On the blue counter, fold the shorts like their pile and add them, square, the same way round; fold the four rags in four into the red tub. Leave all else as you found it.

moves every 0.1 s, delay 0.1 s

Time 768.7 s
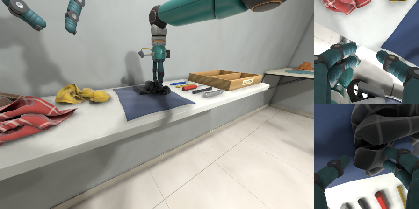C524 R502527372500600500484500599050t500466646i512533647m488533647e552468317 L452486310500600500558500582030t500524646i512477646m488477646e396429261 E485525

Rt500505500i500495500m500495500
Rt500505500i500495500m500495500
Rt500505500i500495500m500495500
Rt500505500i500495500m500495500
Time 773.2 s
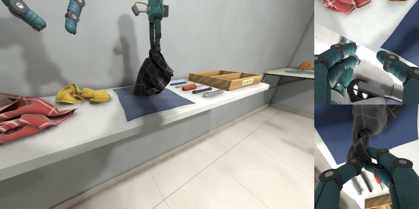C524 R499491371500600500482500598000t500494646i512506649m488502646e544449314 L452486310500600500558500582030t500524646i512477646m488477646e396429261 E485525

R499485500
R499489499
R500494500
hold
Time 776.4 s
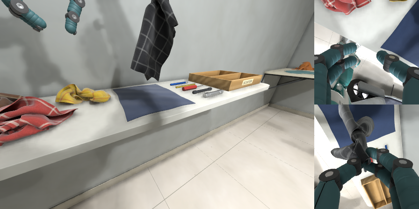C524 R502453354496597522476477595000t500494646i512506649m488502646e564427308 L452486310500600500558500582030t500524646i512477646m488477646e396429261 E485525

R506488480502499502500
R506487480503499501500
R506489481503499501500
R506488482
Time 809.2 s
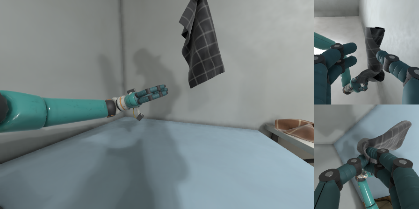C508 R532418345496586551561543433000t500495646i512507649m488501646e583416283 L505498347594469484517500599030t500524646i512477646m488477646e427504286 E495508

L504500500499501499500t500502500i500498500m500498500
L508499500
L512497500500501499500i500499500m500499500
L514496500500502499500
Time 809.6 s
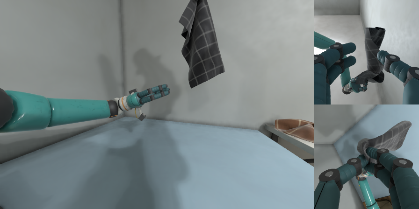C508 R532418345496586551561543433000t500495646i512507649m488501646e583416283 L507498347593468484518500598033t500526646i512476647m488476646e429504287 E495508

L516496499
L516496499500501499500
L516496499500502499500
L516496500
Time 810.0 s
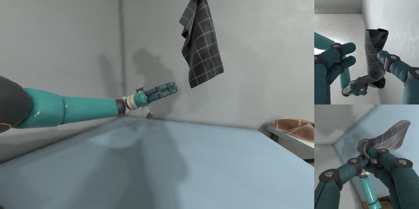C508 R532418345496586551561543433000t500495646i512507649m488501646e583416283 L514496347592467481520500598033t500526646i512476647m488476646e435502288 E495508

L516497500499501499500
L516496499499501499500
L516495498
L515495497500501500500
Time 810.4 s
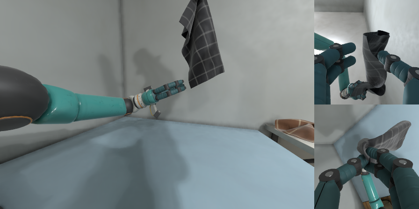C508 R532418345496586551561543433000t500495646i512507649m488501646e583416283 L521494346592465479522501598033t500526646i512476647m488476646e442500289 E495508

L515495497
L515494497
L515494496
L514495496
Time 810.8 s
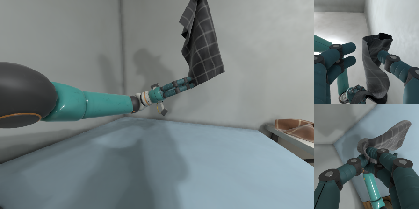C508 R532418345496586551561543433000t500495646i512507649m488501646e583416283 L528491345591465479523501597033t500526646i512476647m488476646e446499290 E495508

L512496497
L509497498
hold
hold
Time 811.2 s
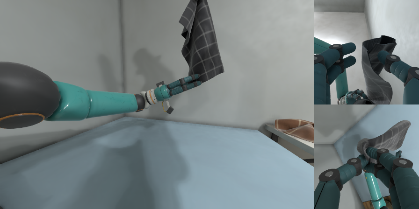C508 R532418345496586551561543433000t500495646i512507649m488501646e583416283 L532490344591465479523501597033t500526646i512476647m488476646e447499289 E495508

hold
Lt500494500i500505500m500504500
hold
Lt500494500i500505500m500504500
Lt500494500i500505500m500504500
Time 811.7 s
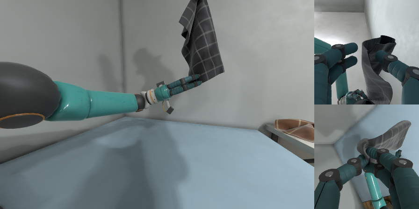C508 R532418345496586551561543433000t500495646i512507649m488501646e583416283 L532490344591465479523501597025t500521646i512479647m488479646e447499289 E495508

Lt500494500i500505500m500504500
Lt500494500i500505500m500504500
Lt500494500i500505500m500504500
Lt500494500i500505500m500504500
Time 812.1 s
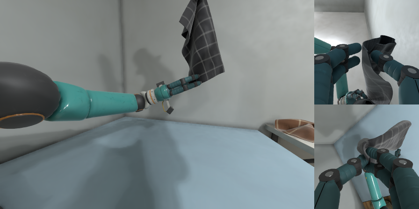C508 R532418345496586551561543433000t500495646i512507649m488501646e583416283 L532490344591465479523501597013t500514646i512485647m488483646e447499289 E495508

Lt500494500i500505500m500504500
Lt500494500i500505500m500505500
Li500505500m500505500
Li500505500m500505500
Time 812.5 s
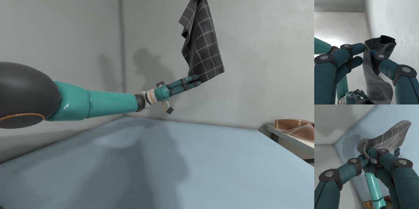C508 R532418345496586551561543433000t500495646i512507649m488501646e583416283 L532490344591465479523501597001t500507646i512490647m488488646e447499289 E495508

Lt500495500i500505500m500505500
Li500506500m500505500
Lt500495499i500507499m500505500
Lt500497499m500506500
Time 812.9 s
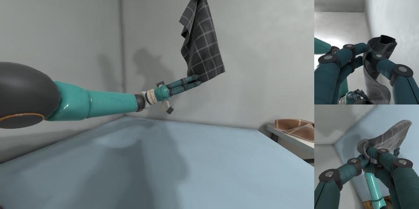C508 R532418345496586551561543433000t500495646i512507649m488501646e583416283 L532490344591465479523501597000t500506647i512493648m488491647e447499289 E495508

Lt500497498i500504498m500507499
Lt500495498i500504498m500506499
Lt500483492i500513494m500511494
Lt500473484i500521489m500519489
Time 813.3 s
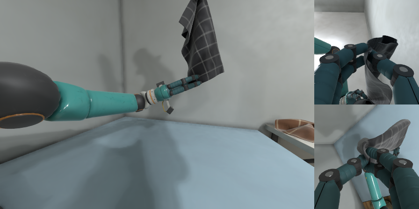C508 R532418345496586551561543433000t500495646i512507649m488501646e583416283 L532490344591465479523501597000t500507647i512494648m488494648e447499289 E495508

Lt500467478i500527485m500524485
Lt500469479m500524486
Li500524486m500523487
hold
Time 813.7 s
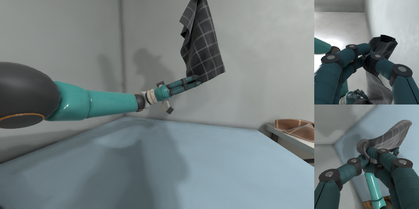C508 R532418345496586551561543433000t500495646i512507649m488501646e583416283 L532490344591465479523501597000t500503646i512497647m488495647e447499289 E495508

hold
hold
hold
hold
R502503500499501502500 L497496500501499503500
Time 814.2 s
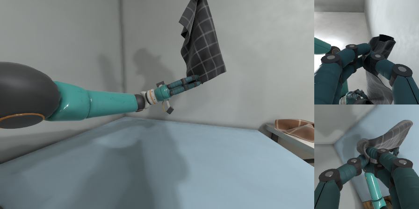C508 R532418345496586551561543433000t500495646i512507649m488501646e583416283 L532490344591465479523501597000t500503646i512497647m488495647e447499289 E495508

R505507500498503504500 L494493500501497507500
R509511501496505507500 L489491499501495510500
R511515501495506509500 L486489498502495513500
R512516501495506510500 L485487497502495514500e456479502
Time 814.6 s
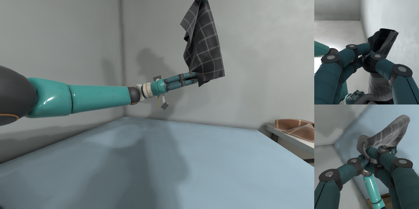C508 R535422345491587548553545428000t500495646i512507649m488501646e586418283 L529487344596477483518502598000t500503646i512497647m488495647e437499290 E495508

R513516501495506510500 L486486497502494515500e460473501
R513516501495506510500 L486487497502494515500e465472499
R512515500494506510500 L486487497502494514500e470469499
R508517500493506510500 L487489498501495514500
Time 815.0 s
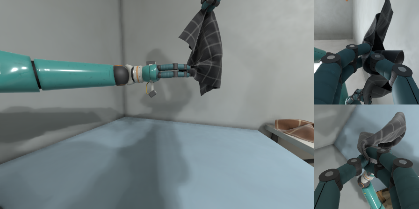C508 R540429345482589542539546420000t500495646i512507649m488501646e594423283 L523482343600499492508501600000t500503646i512497646m488495647e419488290 E495508

R504517500492505510500 L487486498502495515500
R500518500491505511500 L487486497502495515500
R498518500491505512500 L487486497502495515500
R497519499491504511500 L487486497503496515500
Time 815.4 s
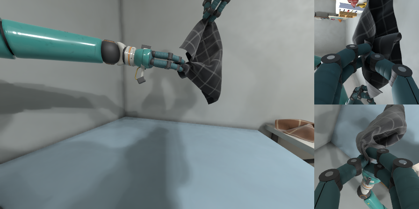C508 R541437345471590533525541412000t500495646i512507649m488501646e600429283 L517477342598521501499500600000t500503646i512498646m488495647e409472288 E495508

R497519499490504511500e509510499 L488485497504497515500
R497519500490504512500 L489484497504497515500
R497519500491504512500 L489484497503497515500i500522488
R497519499491504511500 L489485497503497515500
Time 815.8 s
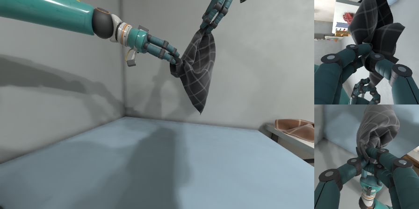C508 R539445345457587522513530406000t500495646i512506649m488500645e604434283 L511471341590542508495493600000t500503646i512498646m488495647e405454285 E495508

R497519499490504511500 L488485498504497515500
R496519499490504512500 L488485497504497516500
R495518499491504511500 L489485497503497516500
R492517499491503510500 L490485497503497515500
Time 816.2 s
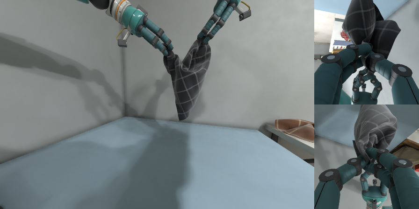C508 R537454344443581513503517402000t500495646i512506649m488500645e608441283 L505465340578561515492487599000t500503646i512498646m488494647e406439281 E495508

R489515498491503510500 L489486497504497515500
R487515498491503510500 L489486498504497515500
R488515499491503509500 L490487498503496515500
R488515499491503509500e502510502 L492489498502496516500
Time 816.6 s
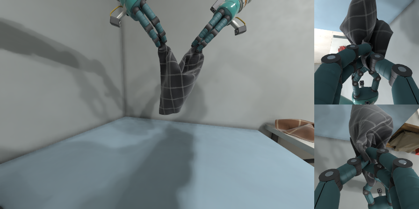C508 R532460343432573505497504400000t500495646i512506649m488500645e611447284 L500459339561576522491479597000t500503646i512498646m488494647e409427277 E495508

R487515498491503509500e503509500 L494490498502496516500
R487515498491503509500 L494490498502495515500
R487516499491503509500 L494490499502495515500
R487516499490503509500m500481489 L494491499502496515500
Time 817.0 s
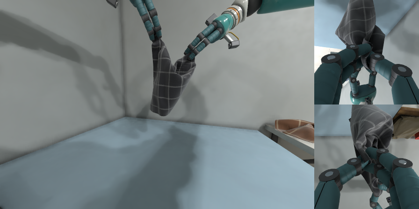C508 R526467342423563499493489401000t500495646i512506649m488500645e611452284 L496455338540587528489474596000t500503646i512498646m488494647e417418273 E495508

R487515498490503510500 L494491499501496515500
R487515498491503510500 L494491499501495515500
R488515498492503509500 L494491499502495515500
R488515498491503509500 L494491499502496515500
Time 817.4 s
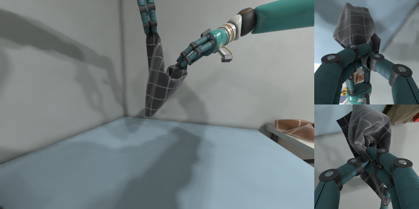C508 R520473342414551494491473404000t500495646i512506649m488500645e612459285 L493450338518593532489470595000t500503646i512498646m488494647e426411271 E495508

R487515498491503509500e501522501 L494492499502496515500
R486515498491503509500e499527503 L494492499502495515500
R487515498491503509500e498528502 L494491499502495515500e526491493
R490512498493502508500e498524501 L495493499502497512500t500472481
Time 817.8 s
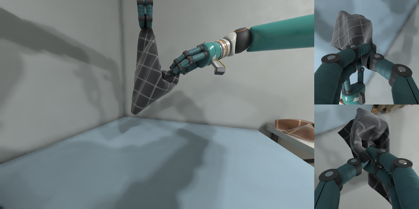C508 R514480341408538492491459409000t500495646i512506649m488500645e612468286 L489446338494594535490465593000t500502645i512498646m488494647e436407269 E495508

R493508499495502505500e499517500 L497495499501498509500
R496505500497501502500
R499501500499500501500 L499500500500499502500i500523487
R500499500
